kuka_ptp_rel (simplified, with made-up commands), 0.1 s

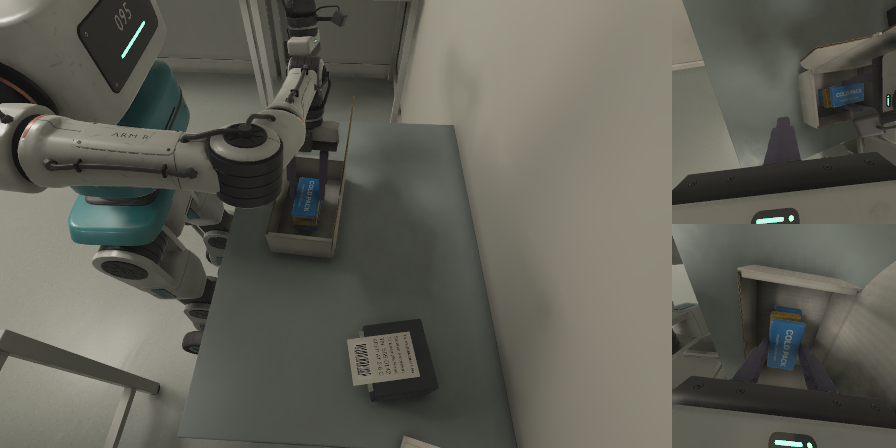R joints 83 2 -102 85 84 -97 0, 397 -29 75, -3 -33 -94, 100 -9 0, 55. L joints 75 64 -82 122 -92 71 -129, 396 185 138, 7 -31 -95, -10 -95 31, 0. Torso joints 404. Base. Camera 474 -518 703, -1 54 -84, 100 3 0

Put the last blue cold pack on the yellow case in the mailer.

R: PTP_REL {A1 -0.61, A2 -0.30, A3 -0.39, A4 -0.77, A5 -0.36, A6 0.27, A7 -0.14}
R: GRIP(69.4)
